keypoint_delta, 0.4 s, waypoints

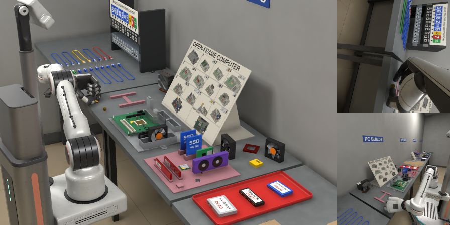R -362 1081 2451, 75 59 -31, 39 0 92, 10, tips 24 44 155, 25 90 157, 9 61 105, -14 57 93, -30 55 85. Base. Camera 1888, 0 42 91, 100 0 0

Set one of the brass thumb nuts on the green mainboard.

R499500500502501504499501496t501504500i501495500m500500500r500501499l500500500
